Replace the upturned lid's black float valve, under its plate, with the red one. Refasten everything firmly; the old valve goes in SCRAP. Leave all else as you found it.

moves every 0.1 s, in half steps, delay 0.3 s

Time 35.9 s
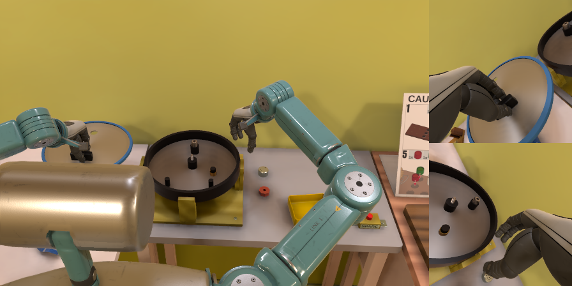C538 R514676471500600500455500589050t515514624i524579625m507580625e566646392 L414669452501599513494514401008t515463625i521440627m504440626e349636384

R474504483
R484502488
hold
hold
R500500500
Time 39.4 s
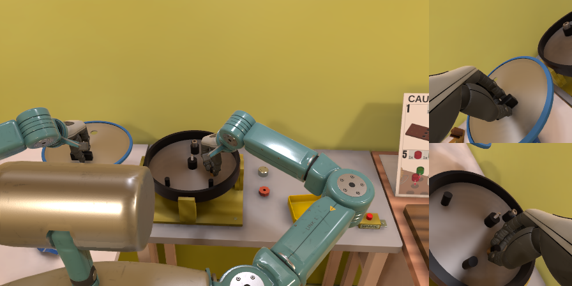C538 R497690462500600500455500589010t515532625i525556626m507558625e564651395 L414669452501599514494514401008t515463625i521440627m504440626e349636384

R500472500t501509497i499496498m499495498
R508446498i499495498
R521428493500498500500t501509497
R552440485500496500500
R582462475500492500500t501510497m500495498
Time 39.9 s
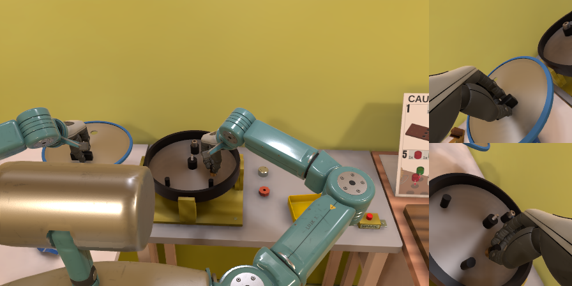C538 R497687462500600500455500589008t515535624i524557625m507558625e564649395 L414669452501599514494514401008t515463625i521440627m504440626e349637384

R602484471500490500500
R604494470500490500500i499494498
R604500470499492498500
R604500470499492498500
R606500470500492500500t501511497
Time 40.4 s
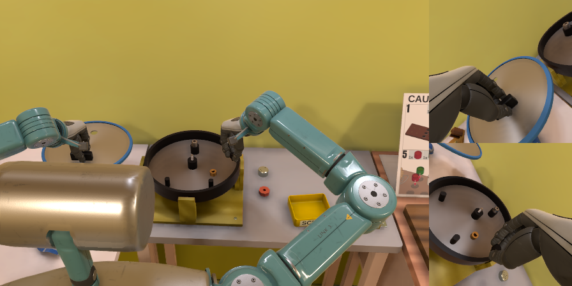C538 R513674457500600500450500587007t515535624i524557625m506558625e572647385 L414669452501599514494514401008t515463625i521440627m504440626e349636384

R606500470500492500500i498494498m500494498
R604504470499490498500
R600512472499488498500
R589538475499488498500t501513496m500494497
R572564481500490500500
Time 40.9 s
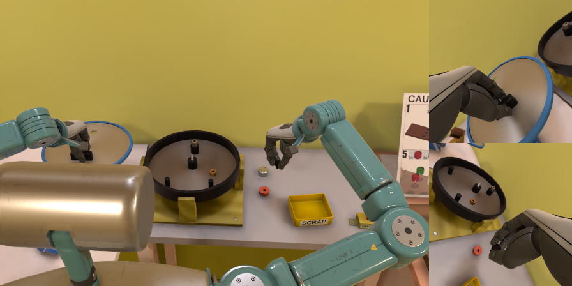C538 R542674449500600501443499582007t515535624i524557625m506557625e582651368 L414669452501599514494514401008t515463625i521440627m504440626e349637384

R542578488500492500500
R517580494499492498500
R504570499499494498500
R500554500500496500500
R500536500
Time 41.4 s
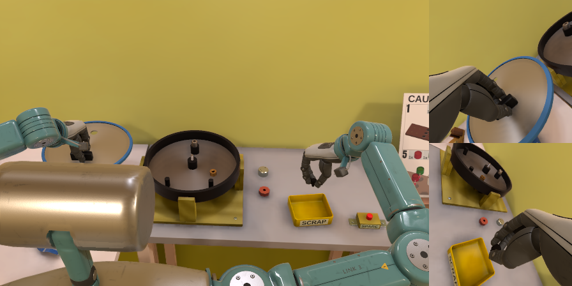C538 R563686443500600501436499577007t515535624i524557625m507557625e586654357 L414669452501599514494514401008t515463625i521440627m504440626e349637384

R500522500
R500510500
hold
hold
R496510501
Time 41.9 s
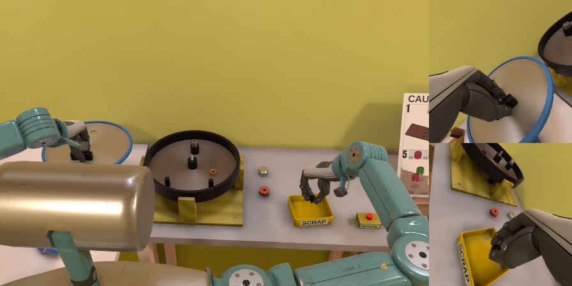C538 R563699443500600500433500574007t515535624i524557625m507557625e586655356 L414669452501599514495514401008t515463625i521440627m504440626e349636384

R495522504
R497534503498498501500
R498538501
R498530501500500500500
R498518501
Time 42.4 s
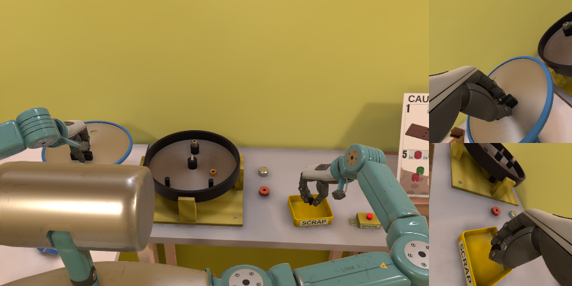C538 R562702444500600500433500574007t515535624i524557625m507557625e586655357 L414669452501599514494514401008t515463625i521440627m504440626e349636384

R500508500
hold
hold
R500500500
Rt501509497i499495498m499495497
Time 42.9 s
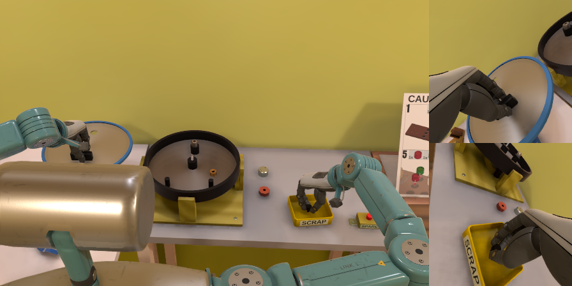C538 R562709444500600500432500574007t515535624i524557625m507557625e586656357 L414669452501599514494514401008t515463625i521440627m504440626e349636384

Rt500503499i500498499m500498499
R500500500500502500500t500499500i500501500m500501500
Rt500499500i500502500m500502500
R500500500500500500500t500499500i500502500m500502500
R500498500500498500500t500498500i500503500m500502500
R500496500t500495500i500506500m500506500
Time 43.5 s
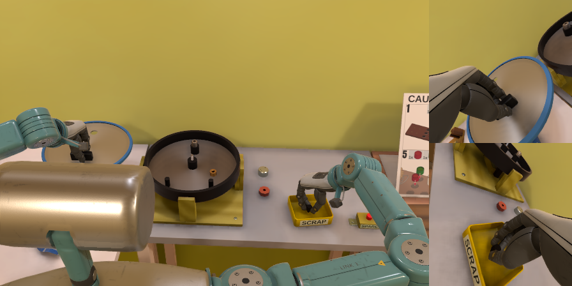C538 R562709444500600500433500574010t515534624i524558625m507558625e586656357 L414669452501599514494514401008t515463625i521440627m504440626e349636384

R500486500t500490500i499511500m500511500
R500472500t500489500i500512500m500512500
R504456499i500508500
R510448497i500504500
R517458494500506500500
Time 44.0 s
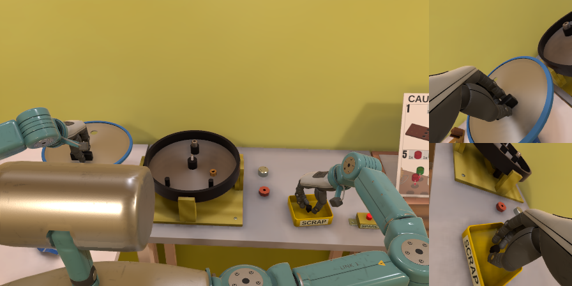C538 R562708444500600500433500574022t515528624i524565625m506565625e586656357 L414669452501599514494514401008t515463625i521440627m504440626e349636384

R527474491500514500500
R541486489500524500500
R552494485500530500500
R561500482500534500500
R564500483500534500500
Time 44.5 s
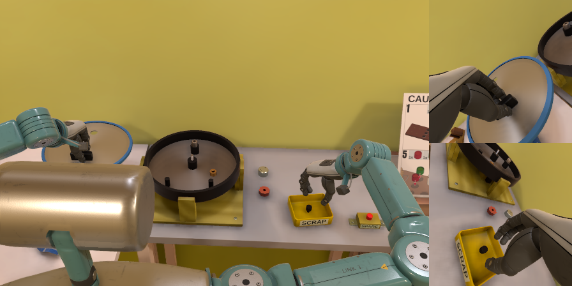C538 R567697442500600500438500578038t515521624i524573625m507573625e586654354 L414669452501599514494514401008t515463625i521440627m504440626e349636384

R566500483500534500500
R566500483500534500500
R567500480500534500500
R565500481500534500500e501502479
R560500485500532500500e501504483
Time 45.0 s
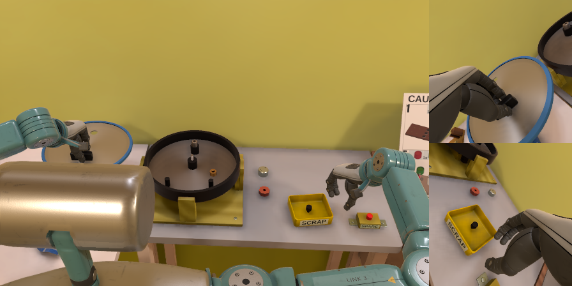C538 R584696438500600500466500594038t515521624i524573625m507573625e587653345 L414669452501599514494514401008t515463625i521440627m504440626e349637384

R551500488499528498500
R539506490499524498500
R529512491502522499500
R517516494502516499500
R506516498500510500500
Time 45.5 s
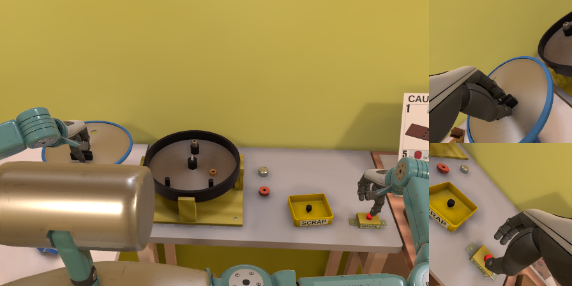C538 R598696434500600500492500600038t515521624i524573625m507573625e587653341 L414669452501599514494514401008t515463625i521440627m504440626e349636384

R500510500
hold
hold
R495508504t500504500i500497500m500498500
R490516509499500498500t500506500i500495500m500496500
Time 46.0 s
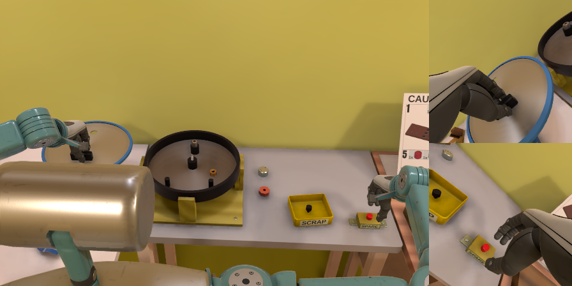C538 R603700433500600500505500600038t515521624i524573625m507573625e587653339 L414669452501599514495514401008t515463625i521440627m504440626e349637384

R489524510t500506500m500496500
R489528510t500505500i500495500m500496500
R494526506t500504500i500495500m500496500
R499516503t500504500i500495500m500496500
R500508500t500504500i500495500m500496500
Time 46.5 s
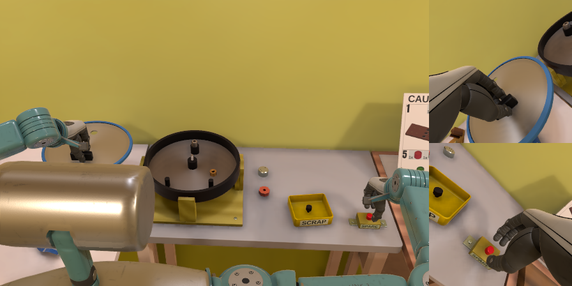C538 R601704435500600500505500600028t515526624i524569625m506569625e587653340 L414669452501599514494514401008t515463625i521440627m504440626e349637384

R499502498t500504500i500495500m500496500
Rt500504500i500495500m500496500
Rt500504500i500495500m500496500
Rt500505500i500495500m500496500
Rt500499500i500495500m500496500
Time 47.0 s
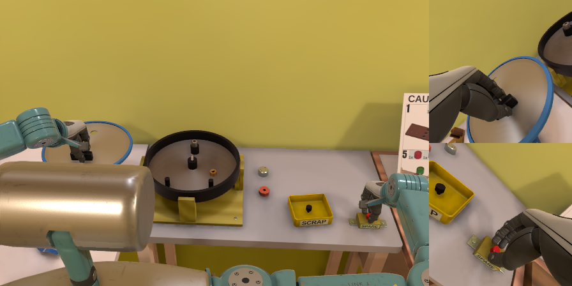C538 R600707435500600500505500600014t515533624i524560625m506563625e587653341 L414669452501599514494514401008t515463625i521440627m504440626e349636384

Ri500499499m500495500
Rt500506498i499498499m500499499
Rt501512497i499498499m500500499
Rm500500499
R500498500t501508498i499496499m500497499
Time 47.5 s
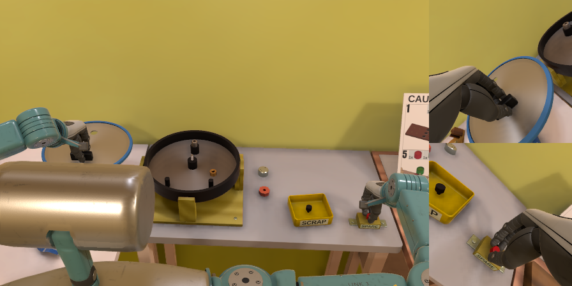C538 R600707435500600500505500600010t515532625i524556625m507558625e587653341 L414669452501599514494514401008t515463625i521440627m504440626e349637384

R501486502
R501470502500498500500m499496498
R500442500
R500418500500496500500t501508498i499495498
R492402501500494500500
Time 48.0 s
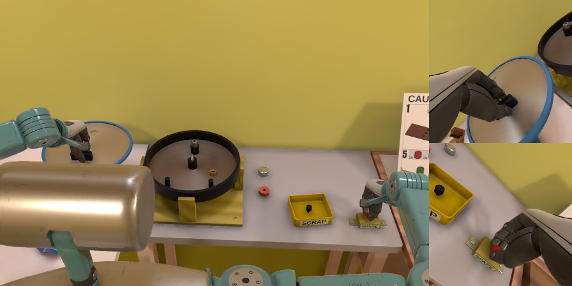C538 R600705435500600500505500600008t515536624i524557626m507560625e587653341 L414669452501599514494514401008t515463625i521440627m504440626e349637384

R478398505500492500500
R451412512500490500500t502509497
R426434520500488500500t502510496i499495498m500496498
R405462525500486500500
R395484528500486500500t501510497
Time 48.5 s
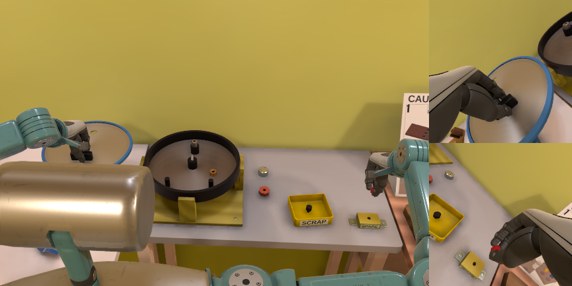C538 R597681436501600500499500600007t515536624i524556625m506559625e587652343 L414669452501599514495514401008t515463625i521440627m504440626e349636384

R392496529498486501500
R394500528498488501500
R391502527501488502500
R391500527501486502500
R392500529501486502500
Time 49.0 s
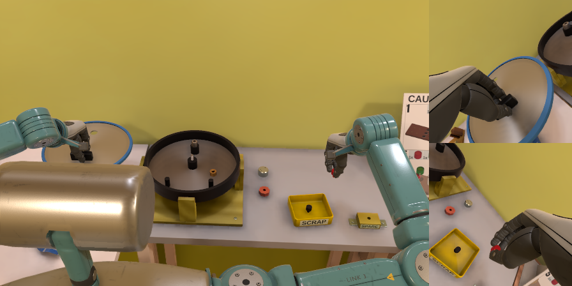C538 R570674443501600500487501599007t515536624i524556625m506559624e587652352 L414669452501599514495514401008t515463625i521440627m504440626e349636384

R394500528500488500500e481498563
R393500526500488500500e476494562
R393498526501486502500
R392500529501486502500
R392500529500488500500
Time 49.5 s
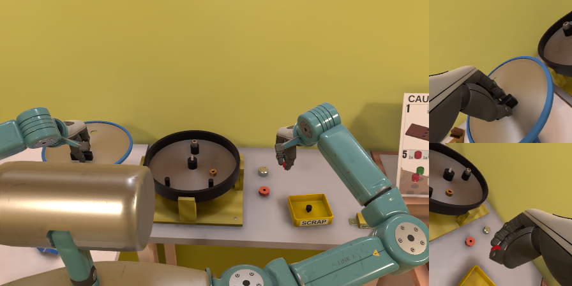C538 R538674451501600500474500597007t515536624i524556625m506559624e581652372 L414669452501599514495514401008t515463625i521440627m504440626e349637384

R393500526500488500500
R395502526501486502500
R405508525503486501500
R421518522502488499500
R452532514500490500500
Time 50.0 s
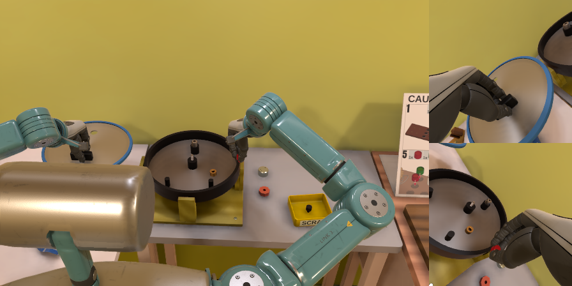C538 R511674458500600500464501593007t515536624i524556625m506559624e571652388 L414669452501599514495514401008t515463625i521440627m504440626e349637384

R478544505e495512504
R494536502501496502500
R500522500
R502512499
hold
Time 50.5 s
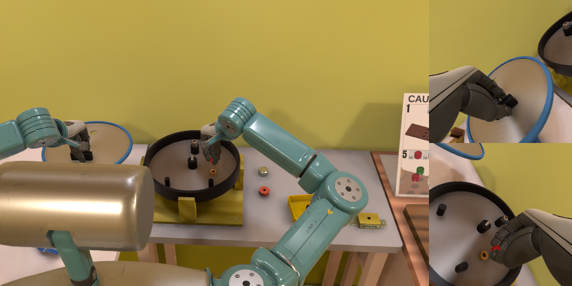C538 R497682462500600500456500590007t515536624i524556625m506559624e562654397 L414669452501599514494514401008t515463625i521440627m504440626e349636384

hold
hold
R499502498
R499506498500498500500
R499510498
R499512498
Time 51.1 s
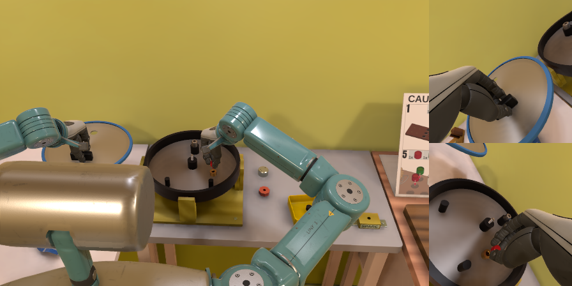C538 R497684462500600500455500589007t515536624i524556625m506559624e563656397 L414669452501599514495514401008t515463625i521440627m504440626e349636384

R499512498
R500510500
R500510500
R500512500
R500512500t503509497i499494498
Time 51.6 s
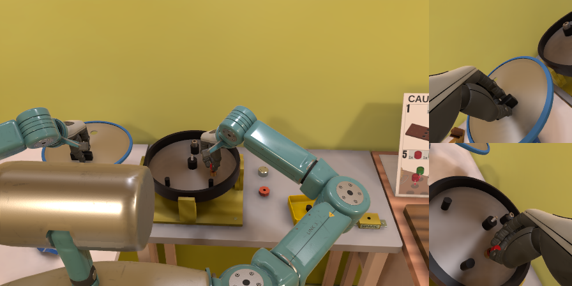C538 R497686461500600500454500589007t515536624i524556625m506559624e563657396 L414669452501599514495514401008t515463625i521440627m504440626e349636384

hold
hold
hold
Rt501505499i499497499m500498499
R499500498500502500500t499500500i499500500m500500501
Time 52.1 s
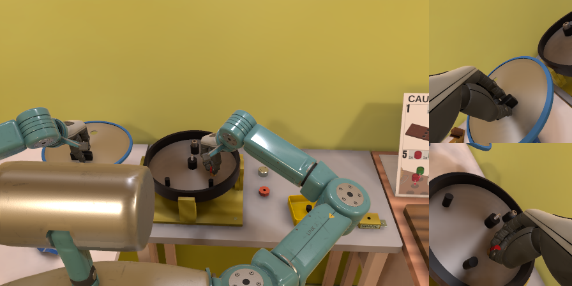C538 R497689462500600500454500589007t515536624i524556625m506559624e564658396 L414669452501599514494514401008t515463625i521440627m504440626e349636384

Rt500499500i500501500m500501500
R500500500499498498500t500499500i500502500m500502500
Rt501498500i500502500m500503500
R500496500500500500500t500497500i500503500m500503500
R500488500t500492500i500511500m500509500
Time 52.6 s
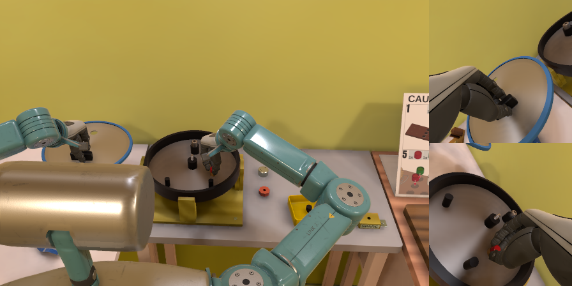C538 R497689461500600500455500589009t515534624i524557625m506560625e564658396 L414669452501599514495514401008t515463625i521440627m504440626e349636384

R502478499t500487500i500515500m500513500
R503462501m500510501
R505450503
R511456507
R518470511
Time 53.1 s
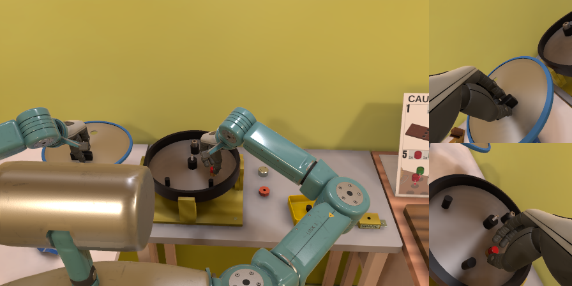C538 R497686461500600500454500589032t515524624i524570625m506572625e563656397 L414669452501599514494514401008t515463625i521440627m504440626e349636384

R520484510
R515492508
hold
hold
hold
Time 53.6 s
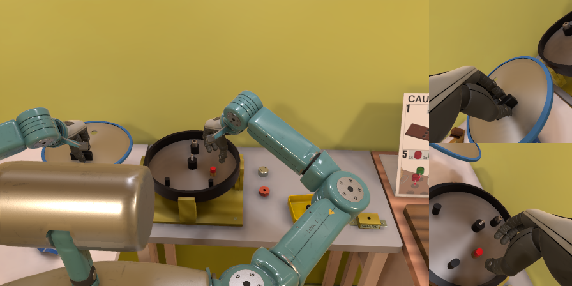C538 R500677463500600500454500589039t515520624i524574625m506575626e563654397 L414669452501599514494514401008t515463625i521440627m504440626e349636384

R511500507t500495500i500505500m500505500
R524500515
R545500528 L508500499
R563502538t500498500 L519500500
R578502546e510496491 L539500502
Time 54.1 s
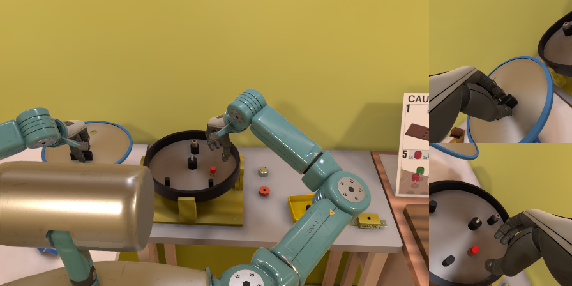C538 R502677465500600500454500589044t515518624i524576625m506577626e563653397 L414669452501599514495514401008t515463625i521440627m504440626e349636384

R586502552 L556500503
R589510553 L577502504502502499500
R581524549 L592502506
R563552538 L601504505502502499500e580492533
R542576526 L602504505501502497500e585488527
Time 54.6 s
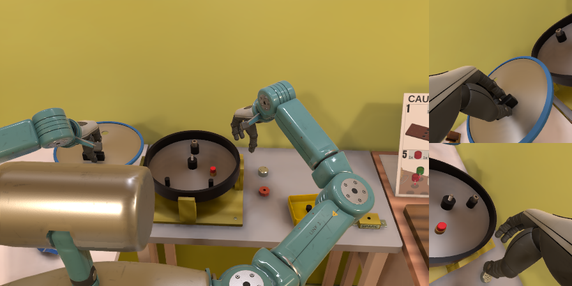C538 R522677477500600500454500589049t515515624i524579625m506579626e564653395 L423669453501599514494514401008t515463625i521440627m504440626e355636388

R523584513 L604504504501504497500
R508578504 L604504504
R500564500 L601504505502502499500
R500548500 L599502506
R499532498 L590502504502502499500e586500499
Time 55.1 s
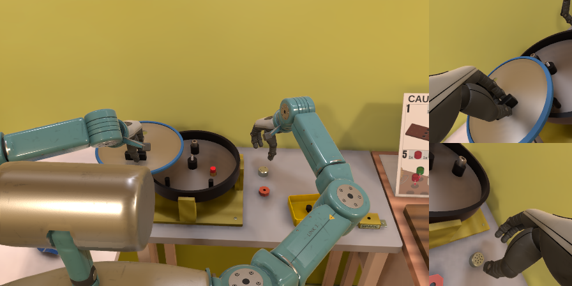C538 R534696484500600500454500589049t515515624i524579625m506579626e564660396 L454671454502599514492514401008t516463625i521440627m504440626e382634397

R499520498 L579504504e576500494
L566506504503502497500e563504494
R500502500 L554510504
L534518502
L519524500
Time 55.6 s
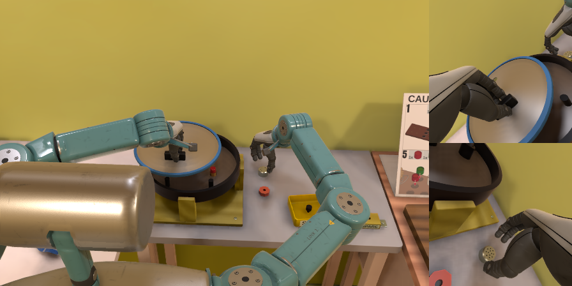C538 R534704484500600500454500589049t515515624i524579625m506579626e564664395 L475672456503599514491514401008t516463625i521440627m504440626e401635397

L507520502
L502514499
hold
hold
hold
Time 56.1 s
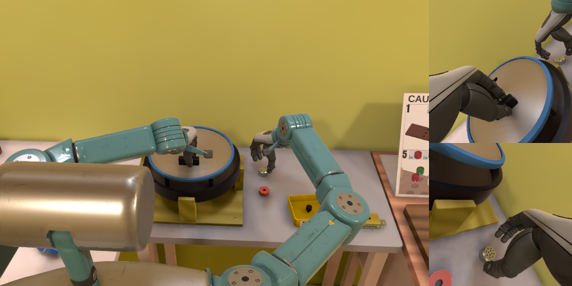C538 R534704484500600500454500589049t515515624i524579625m506579626e564664395 L482677456504599515490515402008t516463625i521440627m504440626e409638397

R501508502t500506500i500495500m500494500 L500504500502502499500
R501518502 L500510500
R500526500i500495500m500494500 L500514500
R500528500t500504500i500495500m500494500 L500516500
R500522500t500504500i500495500m500494500 L500516500
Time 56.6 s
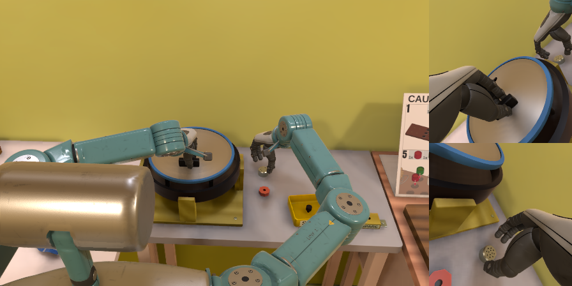C538 R534705484500600500454500589044t515517624i524576625m506576626e564664395 L482679456504599515490516402008t516463625i521440627m504440626e409639397

R500514500t500504500i500495500m500494500 L500514500
R499506498t500504500i500495500m500494500 L500512500
Rt500504500i500495500m500494500 L499510498
R500500500t500505500i500495500m500494500
Rt500500499i500495500m500500499 L500500500
